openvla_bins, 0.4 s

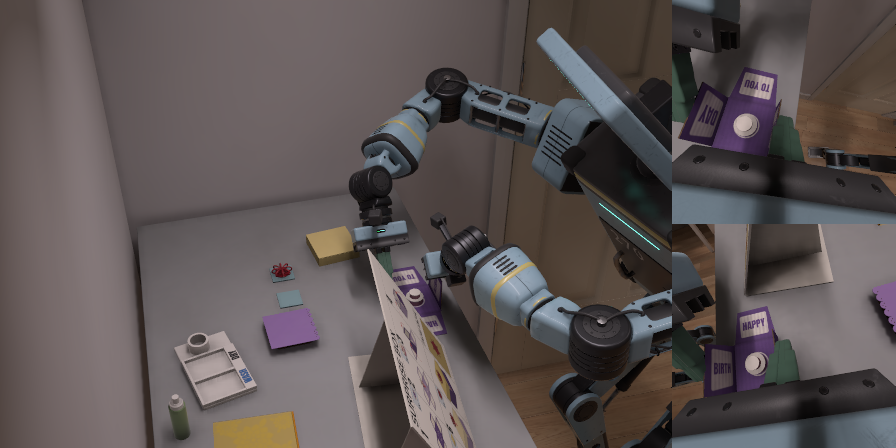R 107 121 1776, 17 98 -7, -97 16 -16, 0. L 222 103 1797, -11 26 96, 98 -16 15, 0. Base. Camera 1993, -3 -82 -58

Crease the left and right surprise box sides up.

143 130 134 128 128 128 0 114 135 129 128 128 128 0 128 128 128
